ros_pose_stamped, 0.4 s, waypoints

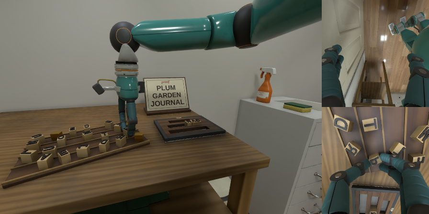R 488 -264 33, 2 1 -100, 93 -36 2, 16, tips 0 -18 145, 12 16 147, -12 15 146. L 194 339 275, 1 0 -100, -50 -87 -1, 126, tips 0 75 145, 12 -74 147, -12 -74 147. Base. Head -46 16. Camera 169 -67 199, 67 -69 -27, -72 -70 0
right_pose: {position: {x: 0.4882, y: -0.2644, z: 0.0333}, orientation: {x: 0.823, y: 0.567, z: 0.014, w: 0.001}}
right_gripper: {position: 0.0160}
right_thumb: {thumb_x: 0.0000, thumb_y: -0.0175, thumb_z: 0.1448}
right_index: {index_x: 0.0115, index_y: 0.0164, index_z: 0.1465}
right_middle: {middle_x: -0.0115, middle_y: 0.0147, middle_z: 0.1457}
left_pose: {position: {x: 0.1935, y: 0.3391, z: 0.2752}, orientation: {x: -0.966, y: 0.260, z: -0.003, w: 0.003}}
left_gripper: {position: 0.1261}
left_thumb: {thumb_x: 0.0000, thumb_y: 0.0751, thumb_z: 0.1454}
left_index: {index_x: 0.0115, index_y: -0.0741, index_z: 0.1465}
left_middle: {middle_x: -0.0115, middle_y: -0.0741, middle_z: 0.1465}
base: {forward: 0.0000, left: 0.0000, turn_left: 0.000}
head: {pan: -0.799, tilt: 0.276}

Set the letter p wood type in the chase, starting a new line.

right_pose: {position: {x: 0.4873, y: -0.2692, z: 0.0572}, orientation: {x: 0.811, y: 0.585, z: 0.014, w: 0.000}}
right_gripper: {position: 0.0013}
right_thumb: {thumb_x: 0.0000, thumb_y: -0.0142, thumb_z: 0.1436}
right_index: {index_x: 0.0115, index_y: 0.0114, index_z: 0.1455}
right_middle: {middle_x: -0.0115, middle_y: 0.0142, middle_z: 0.1456}
base: {forward: 0.0000, left: -0.0001, turn_left: 0.000}
